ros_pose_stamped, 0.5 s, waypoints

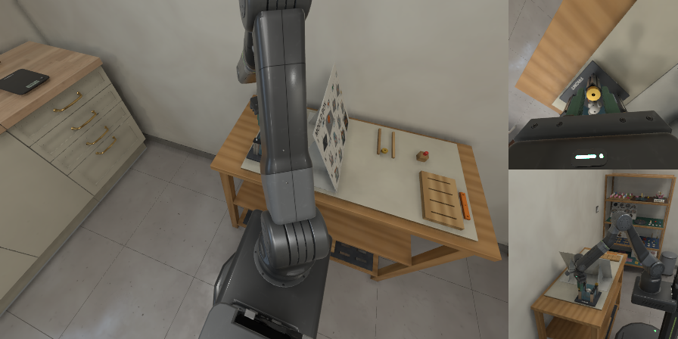R 525 217 124, 0 0 -100, 72 -69 0, 32. Base. Camera -101 27 728, 53 20 -82, 35 -94 0
pose: {position: {x: 0.5253, y: 0.2168, z: 0.1236}, orientation: {x: 0.919, y: 0.393, z: -0.001, w: 0.001}}
gripper: {position: 0.0323}
base: {forward: 0.0000, left: 0.0000, turn_left: 0.000}

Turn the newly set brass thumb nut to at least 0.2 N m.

pose: {position: {x: 0.5252, y: 0.2166, z: 0.1237}, orientation: {x: 0.547, y: 0.837, z: -0.002, w: 0.000}}
base: {forward: 0.0000, left: -0.0002, turn_left: 0.000}
